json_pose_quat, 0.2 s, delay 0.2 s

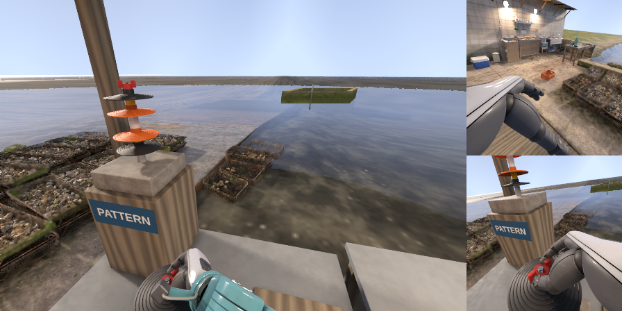R 440 34 332, 30 68 -67, 91 -41 1, 12, tips 13 29 124, 17 68 125, 6 45 63. L 380 424 549, 60 39 -70, 55 -83 0, 96, tips 15 12 123, 21 -106 124, 4 -106 125. Base. Head -16 23. Camera 135 -24 740, 89 -25 -39, -27 -96 0
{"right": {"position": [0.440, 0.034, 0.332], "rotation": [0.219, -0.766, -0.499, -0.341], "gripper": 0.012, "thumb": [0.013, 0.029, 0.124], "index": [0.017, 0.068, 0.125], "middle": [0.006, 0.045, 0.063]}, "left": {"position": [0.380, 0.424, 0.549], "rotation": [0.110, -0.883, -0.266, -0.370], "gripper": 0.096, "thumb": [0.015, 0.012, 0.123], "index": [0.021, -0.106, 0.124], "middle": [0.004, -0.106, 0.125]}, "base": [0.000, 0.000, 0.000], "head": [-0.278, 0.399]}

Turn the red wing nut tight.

{"right": {"position": [0.440, 0.030, 0.339], "rotation": [0.237, -0.743, -0.533, -0.328], "gripper": 0.015, "thumb": [0.013, 0.027, 0.124], "index": [0.018, 0.069, 0.125]}, "left": {"position": [0.379, 0.423, 0.550], "rotation": [0.111, -0.884, -0.265, -0.369]}, "head": [-0.276, 0.400]}
